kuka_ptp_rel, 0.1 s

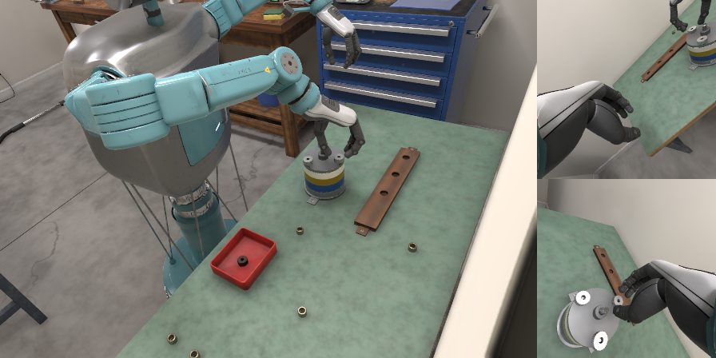R joints 124 32 -111 109 71 -59 68, 549 -88 120, 0 -1 -100, 96 29 0, 25, tips 15 27 124, 24 67 125, 7 67 125. L joints 120 66 -92 129 78 -73 52, 470 230 170, 0 0 -100, -97 25 0, 30, tips 15 -24 125, 23 -70 126, 6 -69 125. Torso joints 236. Base. Camera 722 -700 606, -38 66 -65, 91 39 -14

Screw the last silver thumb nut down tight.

R: PTP_REL {A1 -1.72, A2 1.52, A3 1.43, A4 -2.43, A5 7.02, A6 3.39, A7 -15.51}
R: GRIP(25.8)
L: PTP_REL {A1 0.03, A2 -0.04, A3 0.01, A4 0.03, A5 0.00, A6 -0.04, A7 0.06}
L: GRIP(30.4)
